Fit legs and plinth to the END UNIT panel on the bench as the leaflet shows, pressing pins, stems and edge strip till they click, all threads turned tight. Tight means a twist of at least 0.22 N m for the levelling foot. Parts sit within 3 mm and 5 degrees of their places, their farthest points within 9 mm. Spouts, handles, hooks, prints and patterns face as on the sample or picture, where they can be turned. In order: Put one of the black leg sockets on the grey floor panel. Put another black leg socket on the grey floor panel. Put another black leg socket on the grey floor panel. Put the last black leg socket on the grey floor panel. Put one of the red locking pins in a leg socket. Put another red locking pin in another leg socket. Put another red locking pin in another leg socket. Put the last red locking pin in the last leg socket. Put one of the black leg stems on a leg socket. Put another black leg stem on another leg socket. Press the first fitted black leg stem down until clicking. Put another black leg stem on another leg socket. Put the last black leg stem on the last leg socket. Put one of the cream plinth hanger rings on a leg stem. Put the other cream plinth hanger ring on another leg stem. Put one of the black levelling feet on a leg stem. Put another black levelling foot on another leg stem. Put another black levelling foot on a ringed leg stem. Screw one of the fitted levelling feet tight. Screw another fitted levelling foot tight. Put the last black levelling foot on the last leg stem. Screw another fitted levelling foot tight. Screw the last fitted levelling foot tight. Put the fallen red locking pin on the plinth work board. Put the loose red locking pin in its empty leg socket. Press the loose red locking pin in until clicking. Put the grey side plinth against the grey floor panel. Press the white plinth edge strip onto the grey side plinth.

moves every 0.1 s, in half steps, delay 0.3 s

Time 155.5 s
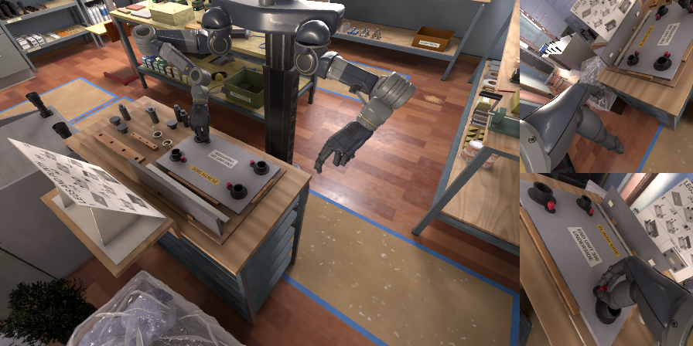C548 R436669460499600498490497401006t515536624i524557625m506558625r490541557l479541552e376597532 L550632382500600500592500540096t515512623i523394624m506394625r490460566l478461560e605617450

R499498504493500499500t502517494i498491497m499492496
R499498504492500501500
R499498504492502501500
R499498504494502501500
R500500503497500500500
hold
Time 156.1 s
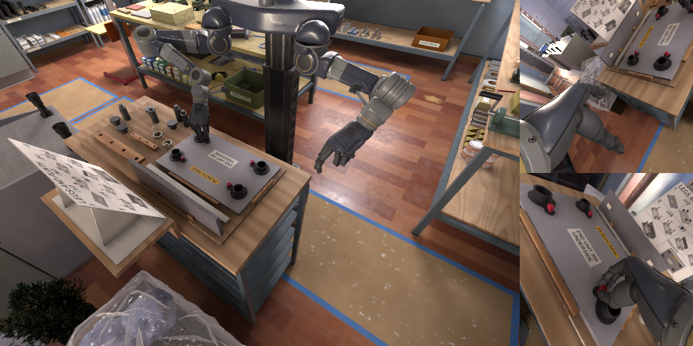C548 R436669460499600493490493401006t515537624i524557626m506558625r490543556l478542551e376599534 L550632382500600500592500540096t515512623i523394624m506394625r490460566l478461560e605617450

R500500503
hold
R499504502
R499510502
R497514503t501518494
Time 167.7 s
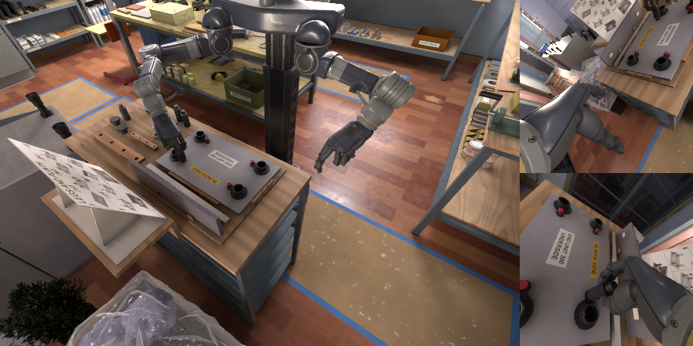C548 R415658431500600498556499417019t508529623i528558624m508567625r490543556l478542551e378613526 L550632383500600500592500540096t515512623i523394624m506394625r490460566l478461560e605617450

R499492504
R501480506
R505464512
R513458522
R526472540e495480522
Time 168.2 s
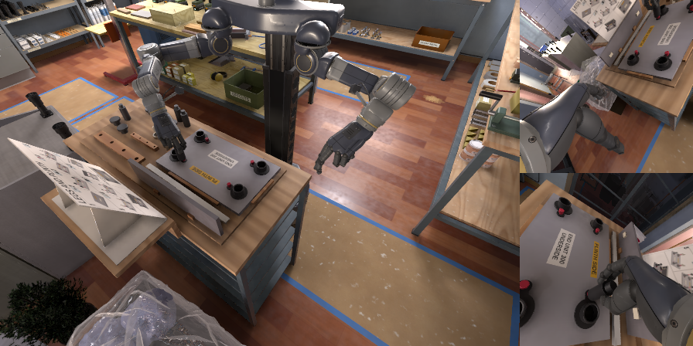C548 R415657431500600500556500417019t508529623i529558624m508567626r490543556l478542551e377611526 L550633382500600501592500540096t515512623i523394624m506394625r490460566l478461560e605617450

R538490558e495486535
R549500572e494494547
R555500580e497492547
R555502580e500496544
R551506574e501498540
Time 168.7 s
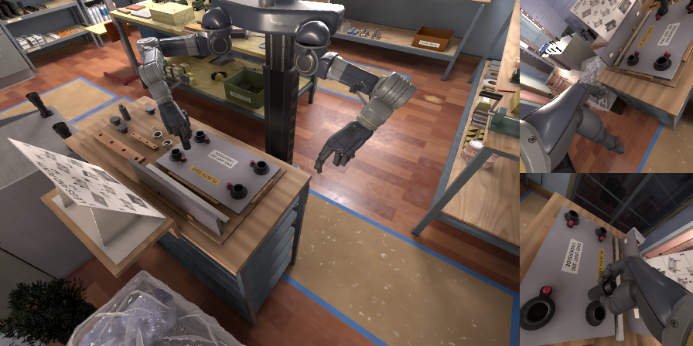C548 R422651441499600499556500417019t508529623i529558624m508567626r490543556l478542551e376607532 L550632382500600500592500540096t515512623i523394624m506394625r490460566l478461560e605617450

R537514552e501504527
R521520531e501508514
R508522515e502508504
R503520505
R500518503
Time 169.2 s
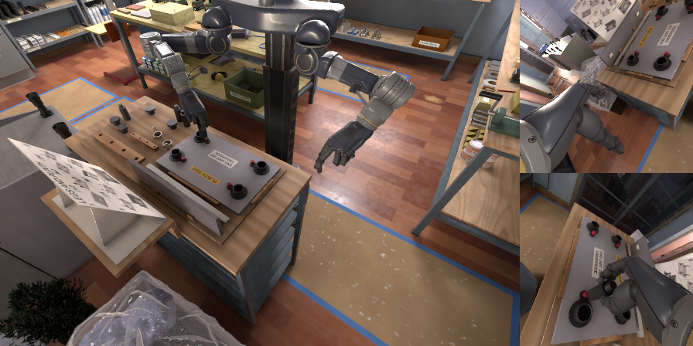C548 R435653459499600499556500417019t508529623i529558624m508567626r490543556l478542551e376606544 L550632382500600500592500540096t515512623i523394624m506394625r490460566l478461560e605617450

R499518502
R497520503
R497526503
R496532502
R495534503
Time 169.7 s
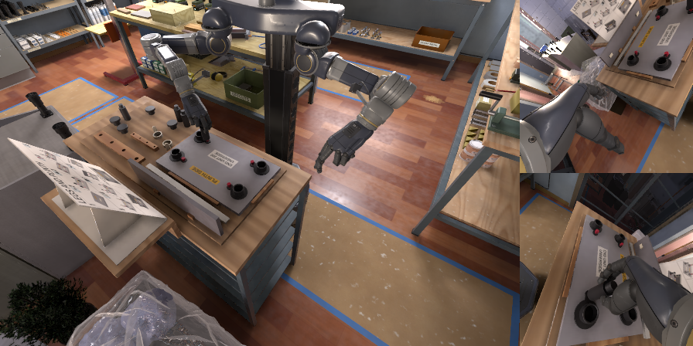C548 R436657460500600499556499417019t508529623i528558624m508567626r490543556l478542551e376608545 L550632382500600500592500540096t515512623i523394624m506394625r490460566l478461560e605617450

R496528502i492484493
hold
hold
Rt515540481i495482492
R493524502
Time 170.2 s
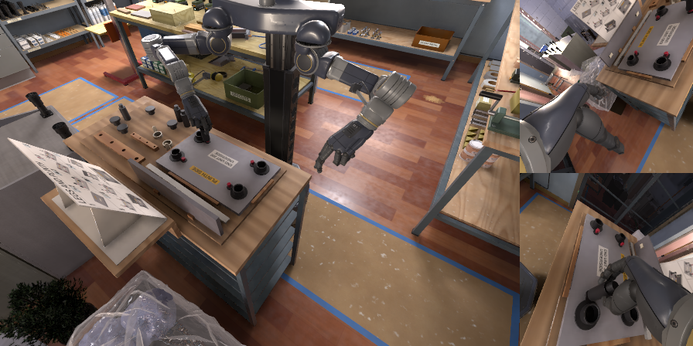C548 R436659459500600498556498417019t505529622i526558624m508567625r490543556l478542551e376610545 L550632383500600500592500540096t515512623i523394624m506394625r490460566l478461560e605617450

R495514503
R495502506
R496492505
R499478502
R508464496e497470485
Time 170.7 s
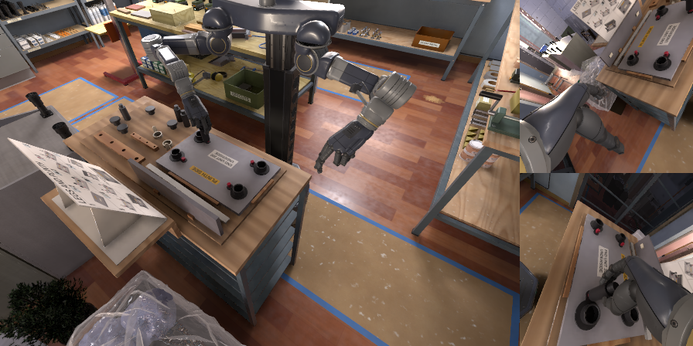C548 R436658460500600499556499417019t504529622i524559624m507567625r490543556l478542551e376610545 L550632382500600500592500540096t515512623i523394624m506394625r490460566l478461560e605617450

R523460488e498468465
R546472470e500476435
R567490454e507480404
R577500445e517484386
R583500441e527488384
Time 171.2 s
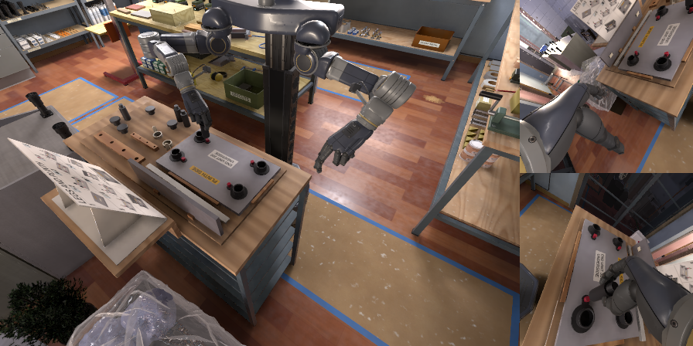C548 R439651457500600500556500417020t504529622i524559625m507567626r490543556l478542551e376605541 L550632382500600500592500540096t515512623i523394624m506394625r490460566l478461560e605617450

R586498441e539484384
R586498444e546490392
R584498443e556492398
R583500441e558498408
R580504445e565504416
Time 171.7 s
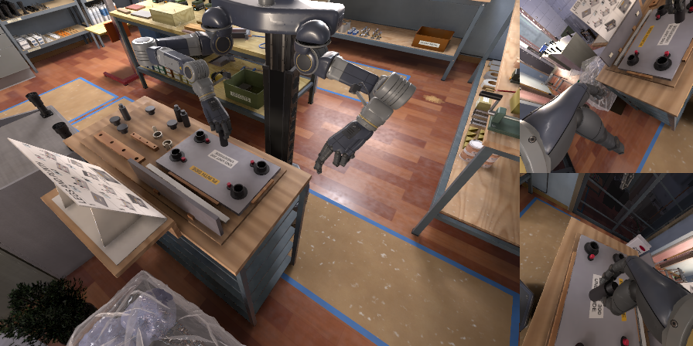C548 R461651441500600500556500417020t504529622i524559625m507567626r490543556l478542551e381600511 L550633382500600500592500540096t515512623i523394624m506394625r490460566l478461560e605617450

R572506451e559504432
R552512465e548508452
R532516480e533510470
R514520493t514540481i497480491e513514487
R503522500e503514497
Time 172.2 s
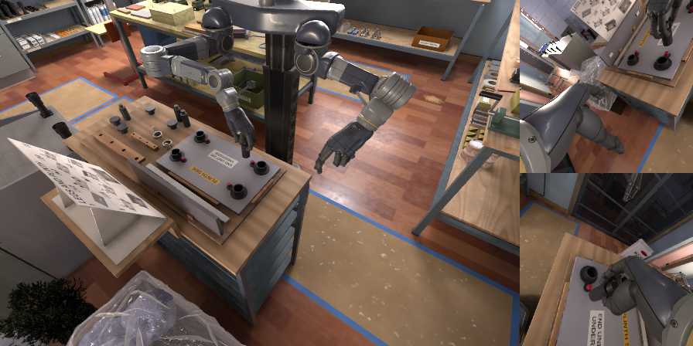C548 R483652426500600500556500417020t504529622i524559625m507567626r490543556l478542551e398599487 L550632382500600500592500540096t515512623i523394624m506394625r490460566l478461560e605617450

R497520500e501512498
R497518503t513541481i492485493e500510500
R497518503t512537484i492489495m497478490
R496524505t514540481i492486493m497476489
R493530505i494484493
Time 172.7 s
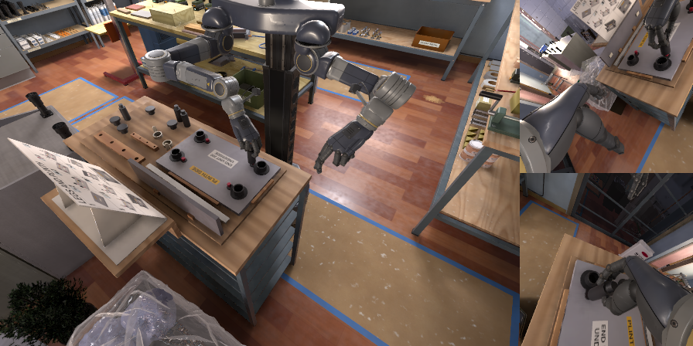C548 R486657423500600499556499417017t505529622i529555623m508567625r490543556l478542551e402602483 L550632382500600500592500540096t515512623i523394624m506394625r490460566l478461560e605617450

R492534504t517540482
Ri496484492
hold
hold
R492534506
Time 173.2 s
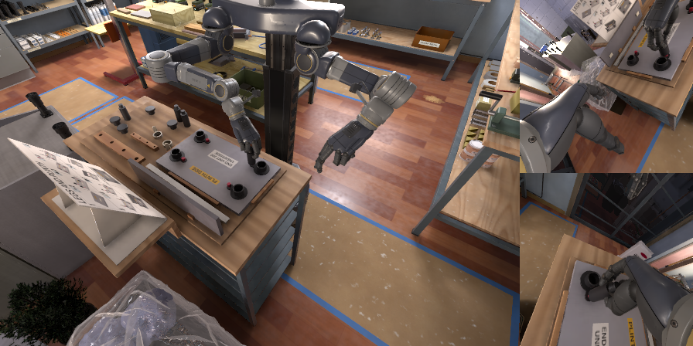C548 R487658422501600498556497417017t499530621i524556624m507568625r490543556l478542551e402603483 L550632383500600500592500540096t515512623i523394624m506394625r490460566l478461560e605617450

R491536508
R492532506
R491532505
hold
hold
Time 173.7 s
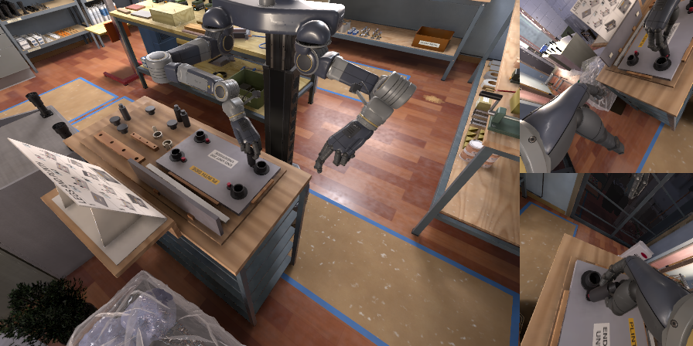C548 R487659423501600498556497417017t498530621i523556623m507567625r490543556l478542551e402604483 L550632383500600500592500540096t515512623i523394624m506394625r490460566l478461560e605617450

R492516506
R494500508
R495490506
R495478506e499480502
R494462501
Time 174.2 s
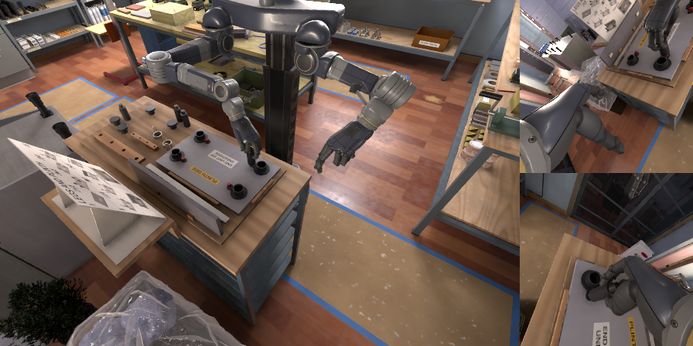C548 R487659423500600499556499417017t498530621i523556623m507568625r490543556l478542551e402604483 L550632382500600500592500540096t515512623i523394624m506394625r490460566l478461560e605617450

R488458490
R474472468
R460490448
R449500434e504512495 Le500500500
R442502426e508514491
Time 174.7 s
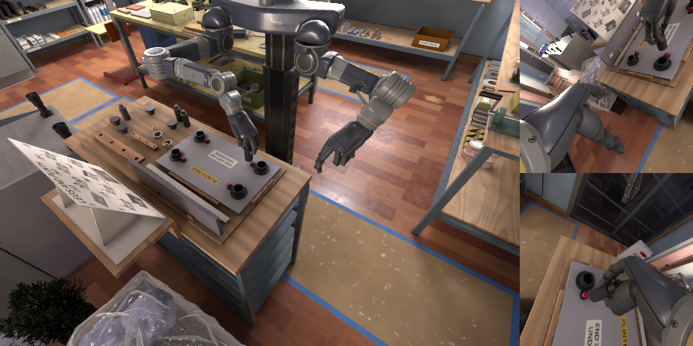C548 R484651421500600499556500417017t499530621i523556623m507568626r490543556l478542551e402600484 L550632382500600500592500540096t515512623i523394624m506394625r490460566l478461560e605617450

R442502426e513516487
R449504434e517514486
R464512452
R479518472
R491522489
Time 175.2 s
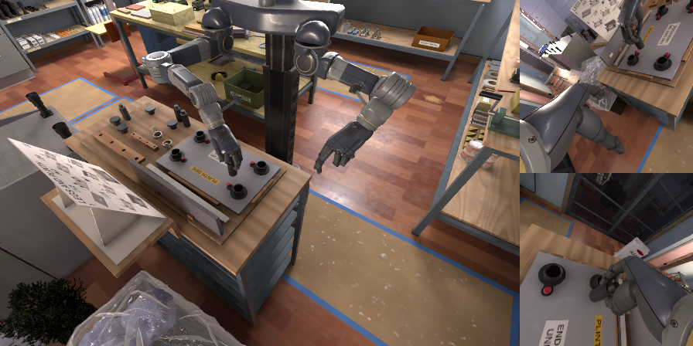C548 R470651401500600500556500417017t499530621i523556623m507568626r490543556l478542551e403603482 L550632382500600500592500540096t515512623i523394624m506394625r490460566l478461560e605617450

R496520499
R497518503
R497516503
R497518503t519539482
R496524505
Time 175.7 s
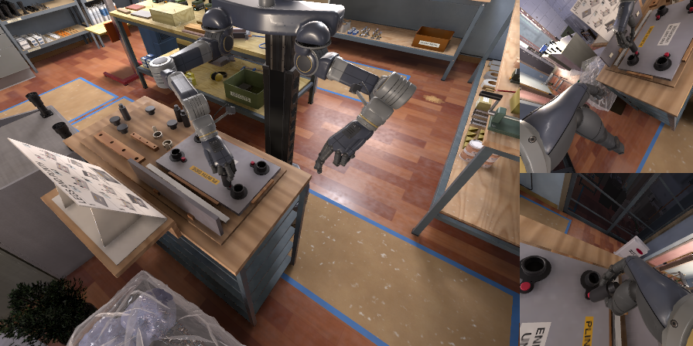C548 R466657395500600500556500417017t499530621i523556623m507568626r490543556l478542551e405607480 L550632382500600500592500540096t515512623i523394624m506394625r490460566l478461560e605617450

R493528505
R493532505
hold
hold
R495518509
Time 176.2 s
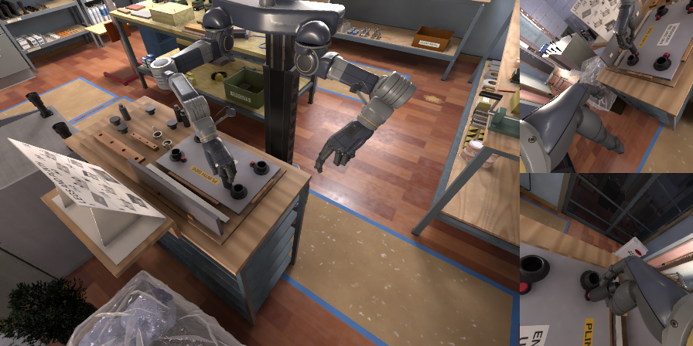C548 R466658394501600498556498417016t497530620i523556623m507568625r490543556l478542551e405609481 L551632382500600500592500540096t515512623i523394624m506394625r490460566l478461560e605617450

R497506510
R496494507
R496480507e500484500
R505464509e501476498
R515458513e505472494
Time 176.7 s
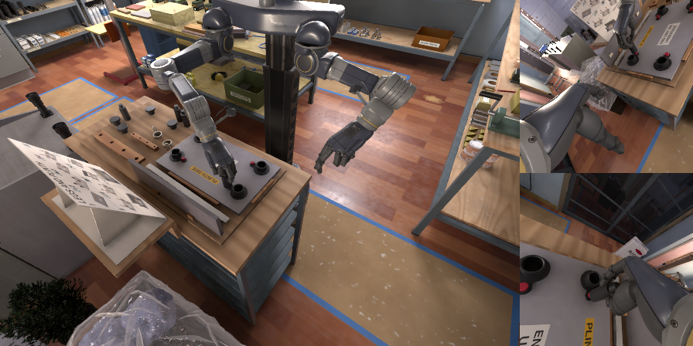C548 R466658395500600499556499417016t497530620i523556623m508568625r490543556l478542551e406609481 L550633382500600500592500540096t515512623i523394624m506394625r490460566l478461560e605617450

R529470519
R536486522
R530496517
R518498513
R511498509
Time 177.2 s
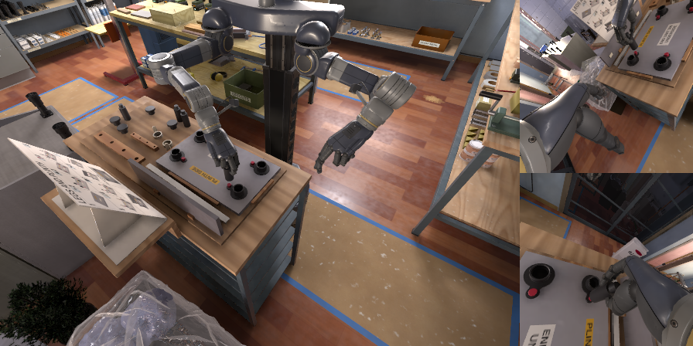C548 R470650398500600499556500417016t497530620i522556623m508568626r490543556l478542551e406603480 L550632382500600500592500540096t515512623i523394624m506394625r490460566l478461560e605617450

hold
R502500504
hold
hold
hold
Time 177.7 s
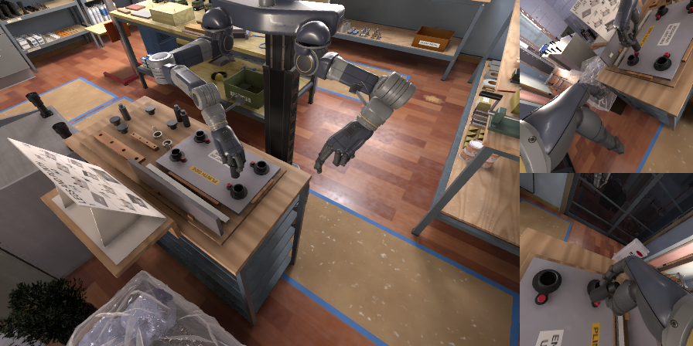C548 R474650400500600500556500417016t497530620i522556623m508568626r490543556l478542551e407602479 L550632382500600500592500540096t515512623i523394624m506394625r490460566l478461560e605617450

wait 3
R498500493
R498502483
R500504469
R499506460
R500510466
R498514477
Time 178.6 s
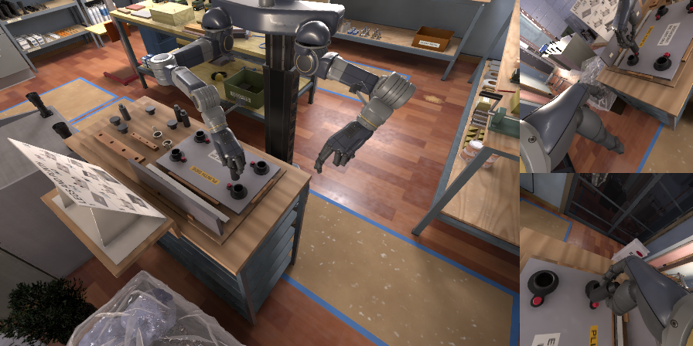C548 R474651397500600500556500417016t497530620i522556623m508568626r490543556l478542551e408603478 L550632382500600500592500540096t515512623i523394624m506394625r490460566l478461560e605617450

R498518490
R498520499e505506497
R500524503
R499526504
R497534503
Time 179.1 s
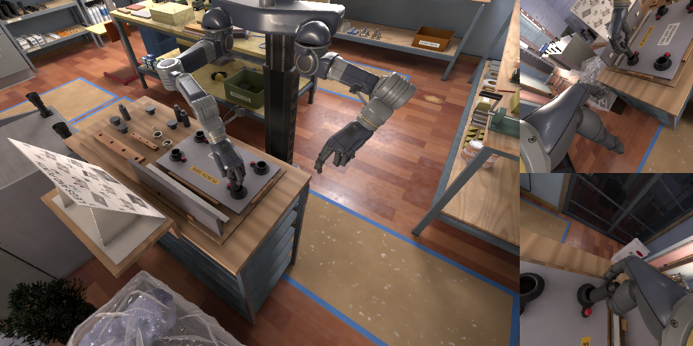C548 R474655389500600500556500417016t497530620i522556623m508568626r490543556l478542551e414606475 L550632382500600500592500540096t515512623i523394624m506394625r490460566l478461560e605617450

R496540502503500500500
R494540501
R493538499
hold
hold
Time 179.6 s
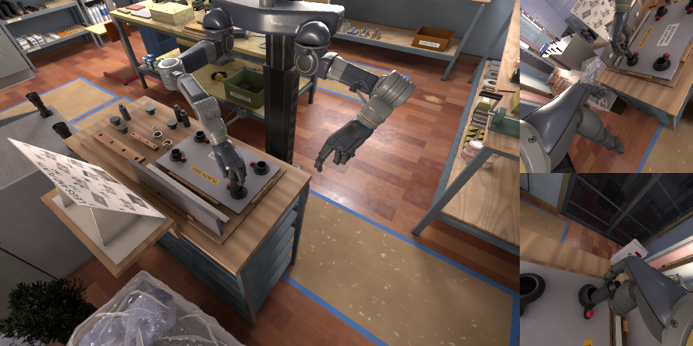C548 R475656390500600498556498417013t493532619i522553622m508567625r490543556l478542551e414607475 L550632383500600500592500540096t515512623i523394624m506394625r490460566l478461560e605617450

hold
R490526502
R492520501
R492514501
R493508502
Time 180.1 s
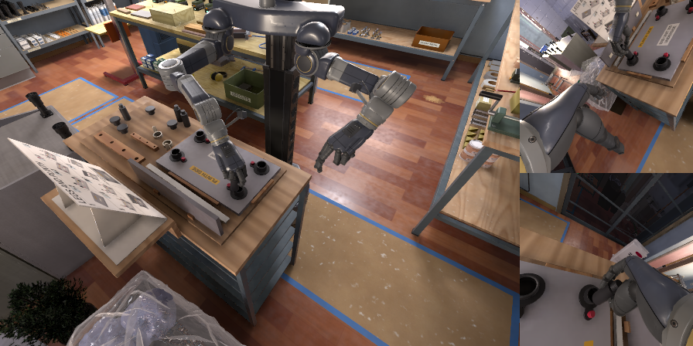C548 R475657389500600498556498417012t492532618i522552621m509567625r490543556l478542551e415608475 L550632383500600500592500540096t515512623i523394624m506394625r490460566l478461560e605617450

R495500503
R495494503
R497490503
R499486504
hold
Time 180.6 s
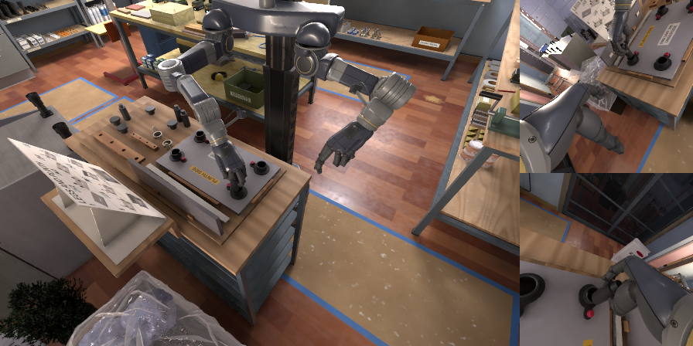C548 R475656389500600500556500417012t492532618i522552621m509567625r490543556l478542551e415607474 L550632382500600500592500540096t515512623i523394624m506394625r490460566l478461560e605617450

hold
hold
R500498503
R502498504
R505496512498500499500
R512496523498500496500
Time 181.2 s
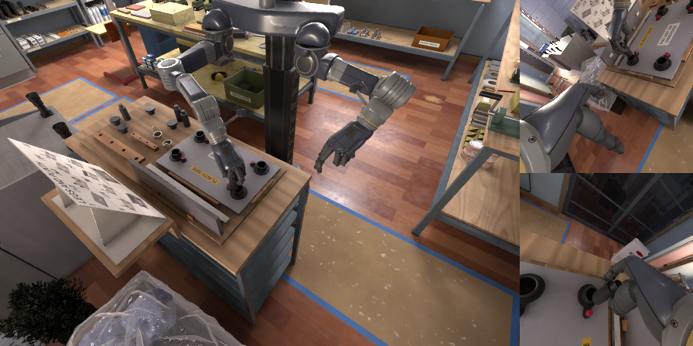C548 R475655389500600500556500417012t492532618i522552621m509567626r490543556l478542551e414606475 L550632382500600500592500540096t515512623i523394624m506394625r490460566l478461560e605617450

R522494536497500495500
R531492550495500493500e473490517
R536492556494500492500
R537494559494500492500
R538498560494500492500
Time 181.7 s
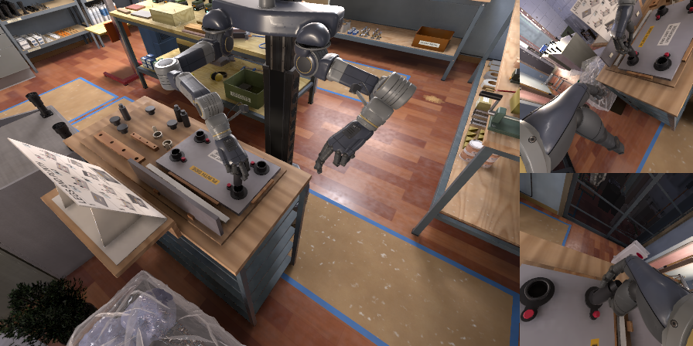C548 R479654395503600498556496417012t492532618i522552621m509567626r490543556l478542551e412607476 L550632382500600500592500540096t515512623i523394624m506394625r490460566l478461560e605617450

R538500558496500492500
R538502558496500492500
R535504555494500492500e489502509
R528504544495498493500e492498506
R520502532498500496500t525536486i499488495e497504503 Le498498499
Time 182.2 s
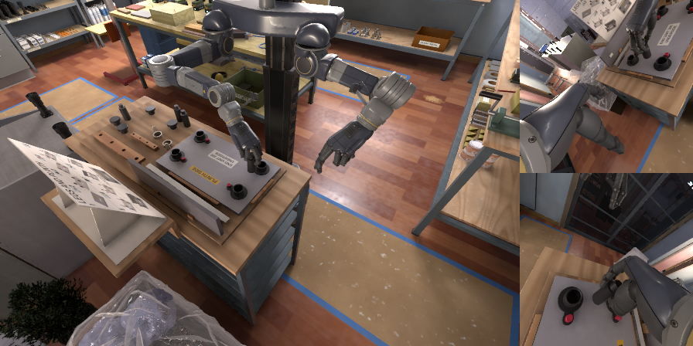C548 R490653410511599492555488418012t492532618i522552621m509567626r490543556l478542551e405605481 L550632382500600500592500540096t515512623i523394624m506394625r490460566l478461560e605618450

R513502522500500497500e500506500
R508502515498500499500
R504500511498500499500
Rt521530490i497491496m496478490r500501499
Rt520524494i497494497m496481492
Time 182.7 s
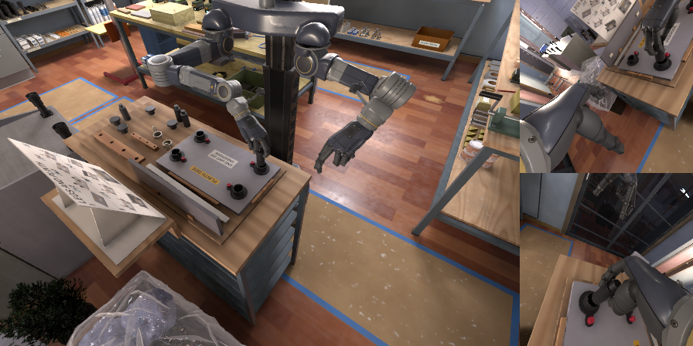C548 R496654419515598489555483418012t494533619i524552622m509568626r490543556l478542551e403606482 L550632382500600500592500540096t515512623i523394624m506394625r490460566l478461560e605617450

hold
R500500503t517526492i497492496r499500500
hold
Rt512530490i497488495m500482492
hold
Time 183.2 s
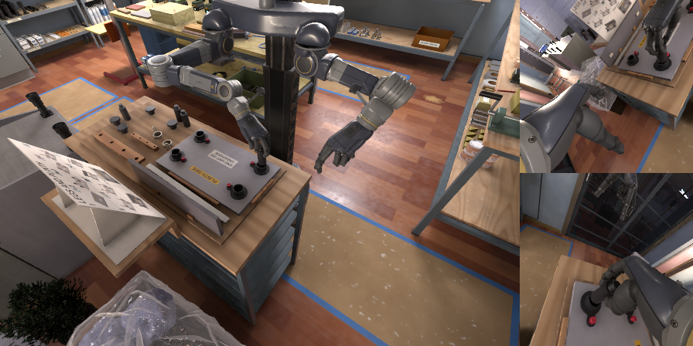C548 R497654420516598489555482418018t500529622i524556623m506568626r490543555l478542551e403606482 L550632382500600500592500540096t515512623i523394624m506394625r490460566l478461560e605618450

Rt511531489i497487494m499481492
hold
Rt512531489
Rt514531489i498488495m499480491
Rt514532489m499479491
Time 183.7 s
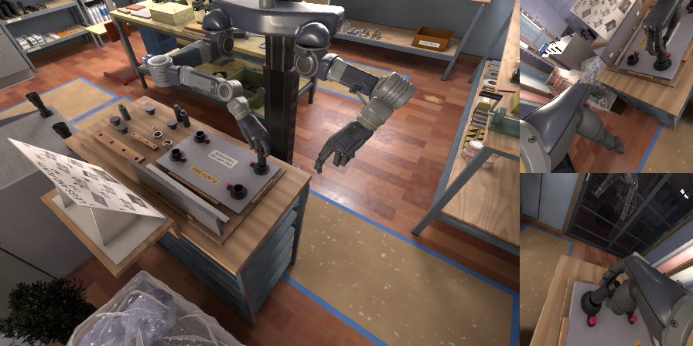C548 R497654420516598489555482418016t497530621i523555623m507568626r489543555l478542551e403606482 L550632382500600500592500540096t515512623i523394624m506394625r490460566l478461560e605618450

hold
R499502502500500503500t516531489
R499504502501500506500t516527492i498492496m498481492
R497508503t516523494i498494497m498483493
R497512503
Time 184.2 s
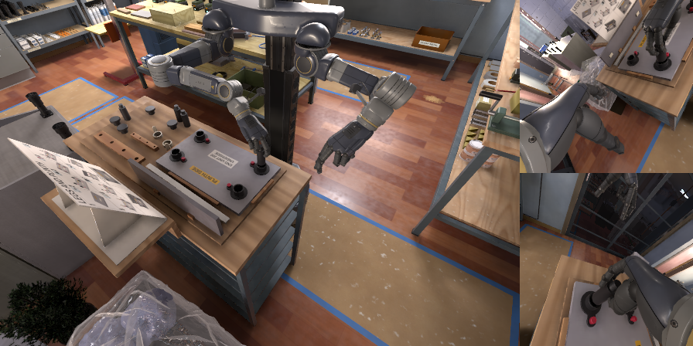C548 R497654420515598489555482418012t492533619i523552622m508568626r489543555l478542551e403606482 L550632382500600500592500540096t515512623i523394624m506394625r490460566l478461560e605618450

R497512503
R499512502
R499514502
R497518503t517528492i498490496m497480492
R496516502t518531488i498488494m497478490
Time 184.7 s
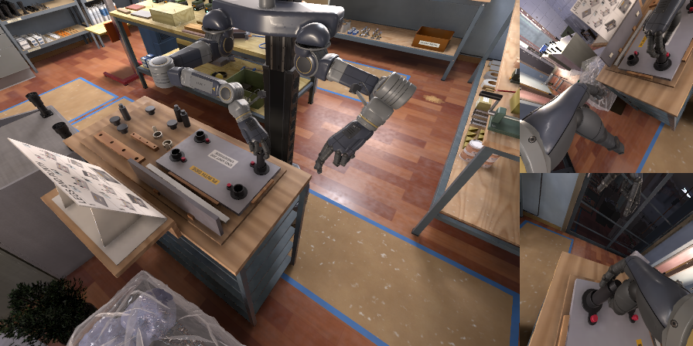C548 R496657420513599489555484418013t492532619i522553622m509568626r489543555l478542551e404607482 L550632382500600500592500540096t515512623i523394624m506394625r490460566l478461560e605618450

Rt519535486i498487493m497476489
R497500503t520538485i497484493m496473488
Ri496486494
Rt520529491i497491497m493478492
R497502503t522526492i497494497
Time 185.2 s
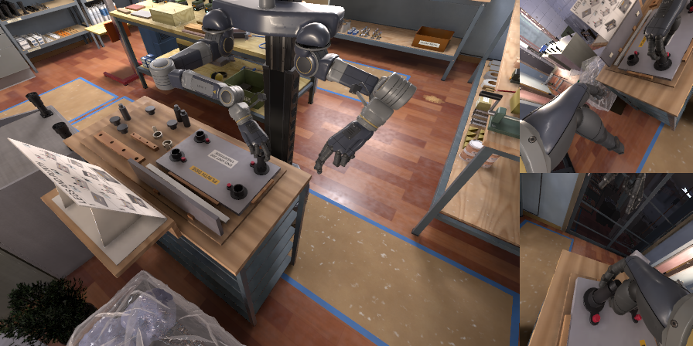C548 R496660419513599489555484418010t492534618i524550621m511567626r489543555l478542551e404609482 L550632382500600500592500540096t515512623i523394624m506394625r490460566l478461560e605618450

R497506503t522529490i497494497m492475489
R497508503t524534487i497490494m494471486
R497508503m496470485
R497504503t520533487i498495497m499468484
Rt521534486m497469484
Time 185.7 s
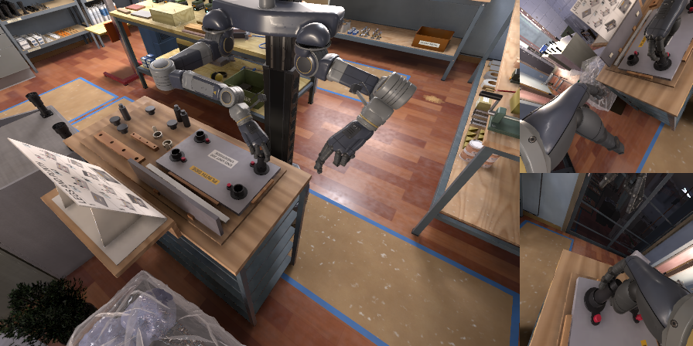C548 R497661419513598489555483418008t492535619i522547621m506570628r489543555l478542551e404610482 L550632382500600500592500540096t515512623i523394624m506394625r490460566l478461560e605618450

Rt522535485
Rm496468483
Rt517527492i500497499m497475489
Rt506510499i500499500m499491498
R499498504t500499500i500501500m500501500
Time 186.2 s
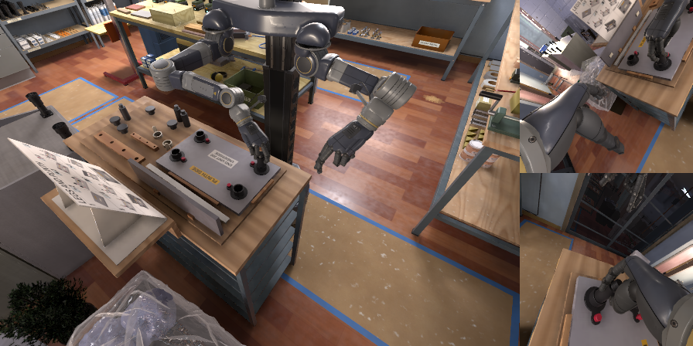C548 R496661419513598489555483418006t491535618i521545619m508569627r489543555l478542551e404610482 L550632382500600500592500540096t515512623i523394624m506394625r490460566l478461560e605618450

Rt500498500i500502500m501502500
Rt501497499i500504500m500503499
Rt501496500i500505501m500503500
R500496500t512487504i502520504m499508498r500498504l500499504
R500484500t516483505i502533505m499512498r500499504l500499503
